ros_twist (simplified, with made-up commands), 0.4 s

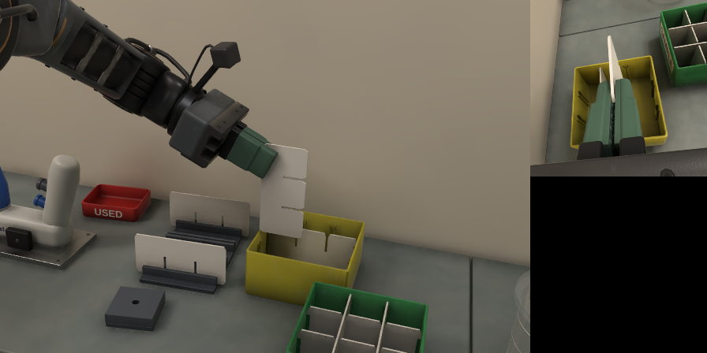R 559 48 169, 36 -84 -42, -92 -39 0, 1. Base. Camera 27 -390 467, 70 57 -42, 65 -76 4

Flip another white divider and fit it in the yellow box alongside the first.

twist: {linear: {x: 0.000, y: 0.001, z: -0.051}, angular: {x: 0.00, y: 0.00, z: 0.00}}
gripper: {position: 0.000}
cmd_vel: {linear: {x: 0.000, y: 0.000}, angular: {z: 0.000}}
